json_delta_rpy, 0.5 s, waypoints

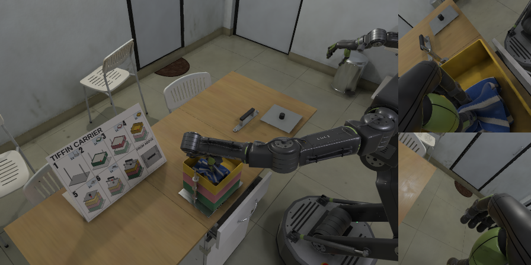R 423 -371 267, 21 -2 -98, 98 0 21, 55, tips 15 12 124, 21 81 126, 4 82 125, -13 82 121, -28 84 110. L 429 522 153, -7 -1 -100, -5 100 0, 1, tips 14 -33 125, 19 -49 125, 4 -49 126, -12 -47 122, -28 -49 109. Base. Camera -43 1105 1058, 50 -52 -69, -71 -71 1

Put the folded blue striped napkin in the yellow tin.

{"right": {"position": {"x": 0.1, "y": 0.1, "z": -0.1}, "rotation": {"roll": 0.1, "pitch": 0.0, "yaw": 0.0}, "thumb": {"thumb_x": 0.1, "thumb_y": 0.1, "thumb_z": 0.0}, "index": {"index_x": 0.0, "index_y": 0.2, "index_z": 0.0}, "middle": {"middle_x": -0.1, "middle_y": -0.5, "middle_z": 0.2}, "ring": {"ring_x": 0.0, "ring_y": 0.2, "ring_z": 0.0}, "little": {"little_x": 0.0, "little_y": 0.1, "little_z": 0.0}}, "left": {"position": {"x": 0.0, "y": 5.2, "z": -7.8}, "rotation": {"roll": 0.0, "pitch": -0.1, "yaw": 0.0}, "grip": 0.00, "thumb": {"thumb_x": 3.6, "thumb_y": -21.6, "thumb_z": -7.7}, "index": {"index_x": 0.3, "index_y": 12.5, "index_z": -5.0}, "middle": {"middle_x": 0.8, "middle_y": 6.2, "middle_z": -3.1}, "ring": {"ring_x": -0.7, "ring_y": 0.1, "ring_z": 0.3}, "little": {"little_x": 0.4, "little_y": -0.3, "little_z": 0.0}}, "base": {"forward": 0.0, "left": -0.1, "turn_left": 0.0}}
